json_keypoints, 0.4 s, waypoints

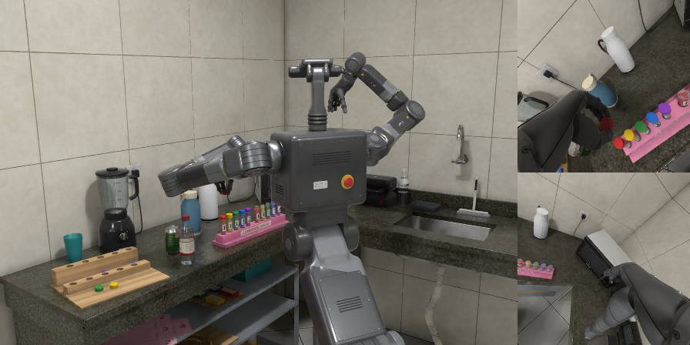R 392 -329 539, 0 0 -100, 100 0 0, 96, tips 15 -12 123, 21 106 124, 4 106 125, -13 107 122, -28 104 102. L 445 174 224, 0 1 -100, -94 -33 0, 20, tips 15 -29 124, 24 -63 125, 6 -64 125, -10 -43 56, -22 -42 51. Base. Camera -1383 804 681, 90 -39 -19, -40 -92 -1
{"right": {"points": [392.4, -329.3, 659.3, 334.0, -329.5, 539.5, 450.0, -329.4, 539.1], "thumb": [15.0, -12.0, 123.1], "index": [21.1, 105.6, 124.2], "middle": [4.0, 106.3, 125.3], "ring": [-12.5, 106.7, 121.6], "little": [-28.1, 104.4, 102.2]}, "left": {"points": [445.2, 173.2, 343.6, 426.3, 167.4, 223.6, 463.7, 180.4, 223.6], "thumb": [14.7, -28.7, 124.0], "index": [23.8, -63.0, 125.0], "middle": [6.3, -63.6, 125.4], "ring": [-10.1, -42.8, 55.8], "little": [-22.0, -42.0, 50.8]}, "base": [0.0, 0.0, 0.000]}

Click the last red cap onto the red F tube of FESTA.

{"right": {"points": [392.6, -330.1, 658.8, 334.2, -330.2, 539.0, 450.2, -330.0, 538.6]}, "left": {"points": [490.2, 60.5, 323.2, 478.5, 58.3, 203.2, 502.1, 62.6, 203.2], "thumb": [15.8, -44.7, 120.0], "index": [22.8, -57.0, 123.0], "middle": [6.3, -55.6, 122.4], "ring": [-10.2, -43.0, 55.4], "little": [-21.4, -41.4, 50.5]}, "base": [-0.1, 0.1, 0.000]}
